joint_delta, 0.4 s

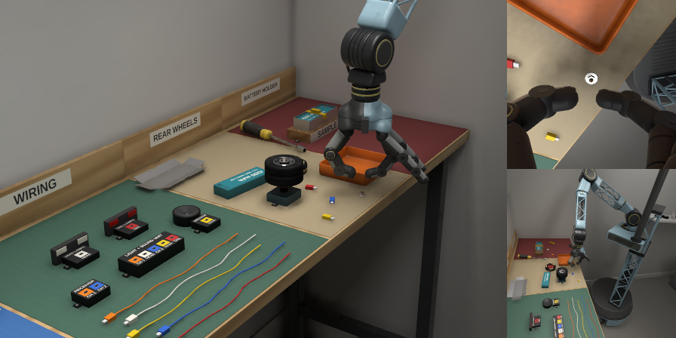R joints -24 59 50 122 -78 42 -128, 285 480 45, -1 0 -100, -24 -97 0, 19, tips 0 -27 158, 30 125 157, 0 15 160, -30 125 157. Torso joints 637. Base. Camera -1209 875 712, 92 -10 -39, -11 -99 -2

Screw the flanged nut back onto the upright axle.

R499504498499493499505491t500510500i500500500m500500500r500500500 B500500500
